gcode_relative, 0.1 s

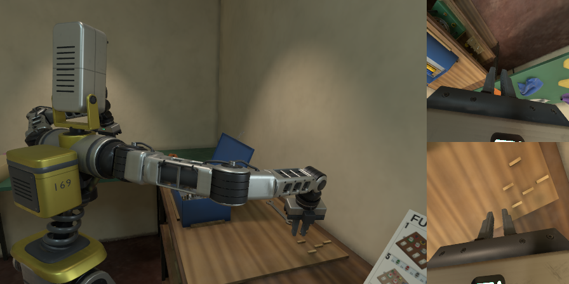R 351 -638 96, 22 13 -97, 50 -87 0, 19. L 364 239 254, 25 0 -97, 0 100 0, 13. Base. Camera -413 -736 549, 85 47 -22, 49 -87 2

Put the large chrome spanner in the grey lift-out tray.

T1 G91 G1 X0.6 Y0.5 Z-0.3
M100 (base) 1.1 0.0 1.9
